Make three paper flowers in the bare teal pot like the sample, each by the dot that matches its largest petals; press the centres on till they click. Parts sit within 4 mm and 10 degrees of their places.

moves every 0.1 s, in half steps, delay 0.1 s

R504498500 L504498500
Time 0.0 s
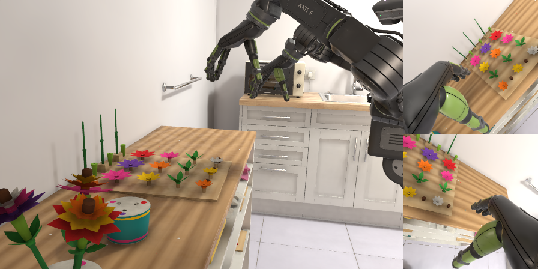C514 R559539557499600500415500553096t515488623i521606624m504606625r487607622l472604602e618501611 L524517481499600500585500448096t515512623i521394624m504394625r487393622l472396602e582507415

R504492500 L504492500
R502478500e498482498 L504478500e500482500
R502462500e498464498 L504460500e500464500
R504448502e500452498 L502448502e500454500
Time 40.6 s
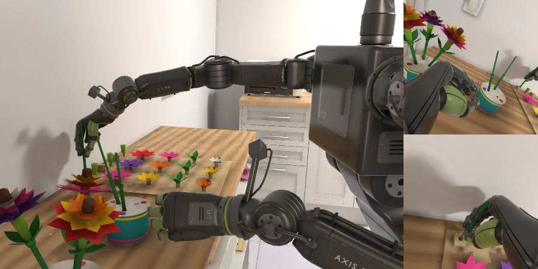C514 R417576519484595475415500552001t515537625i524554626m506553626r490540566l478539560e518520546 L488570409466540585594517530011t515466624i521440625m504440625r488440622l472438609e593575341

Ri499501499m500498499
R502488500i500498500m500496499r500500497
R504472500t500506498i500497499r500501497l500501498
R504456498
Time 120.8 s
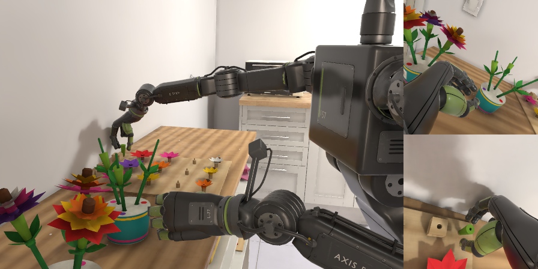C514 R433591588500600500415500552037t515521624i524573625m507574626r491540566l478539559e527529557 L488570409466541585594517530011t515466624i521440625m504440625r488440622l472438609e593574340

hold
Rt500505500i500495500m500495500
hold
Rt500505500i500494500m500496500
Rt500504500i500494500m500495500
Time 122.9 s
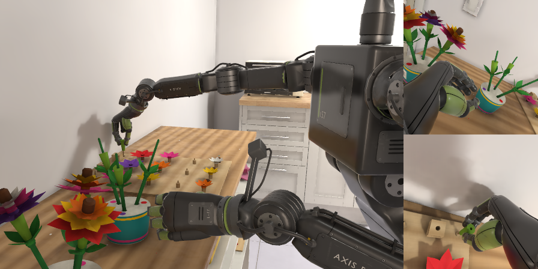C514 R433584587500600500414500552008t514533625i524556626m506558625r490540561l479540555e529526560 L488570409466540585594517530011t515466624i521440625m504440625r488440622l472438609e593574340

R537444420497494506500
R541450408497492506500
R541454406497492508500r500501498l500501498
R541454404497490508500e530482521
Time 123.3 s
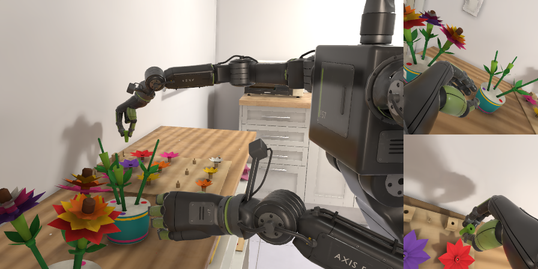C514 R440573572495600499412496548008t514533625i524556626m506557625r490541558l478541553e540521570 L488570409466540585594517530011t515466624i521440625m504440625r488440622l472438609e593574340

R541456404497490506500e522482515
R539458404497492506500r499501499l500500499
R539460404495492506500
R539458404495490506500
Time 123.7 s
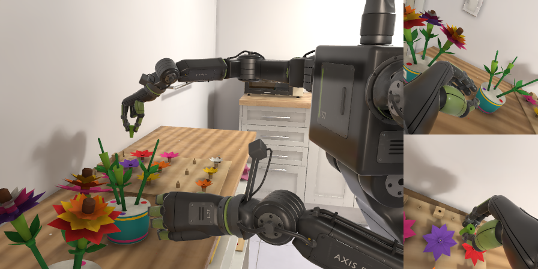C514 R448564552489599497410491542008t514533625i524556626m506557625r490542556l478542551e546517574 L488570409466540585594517530011t515466624i521440625m504440625r488440622l472438609e593574340

R541458404497490508500
R541462404497492508500
R539464404497492506500
R539462404497490506500
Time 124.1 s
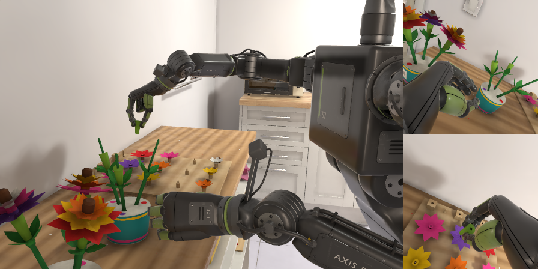C514 R456556531483598494408486537008t514533625i524556626m506557625r489542556l478542551e546516574 L488570409466540585594517530011t515466624i521440625m504440625r488440622l472438609e593574340

R539464404497490506500
R539466404497492508500e466484478
R539466404497492508500e461478471
R539466404497492508500e457482469
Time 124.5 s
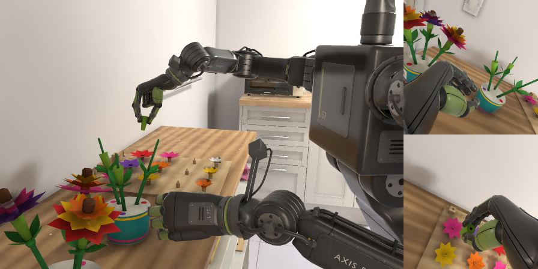C514 R464548510479597491407482531008t514533625i524556626m506557625r489542556l478542551e541514570 L488570409466540585594517530011t515466624i521440625m504440625r488440622l472438609e593574340

R539470404499490506500
R539468404499490506500
R537472404497492506500
R537472402497492508500
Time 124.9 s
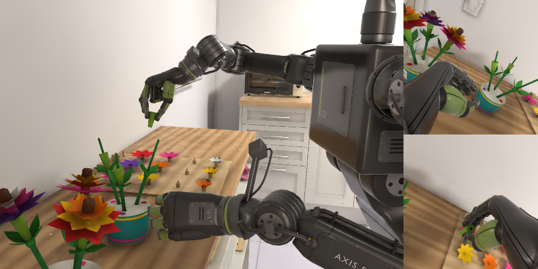C514 R472542489474596489406477525008t514533625i524556626m506557625r489542556l478542551e530510562 L488570409466540585594517530011t515466624i521440625m504440625r488440622l472438609e593574340

R537474402497492508500
R535478403497492508500
R533484407499492506500
R527492423499492506500
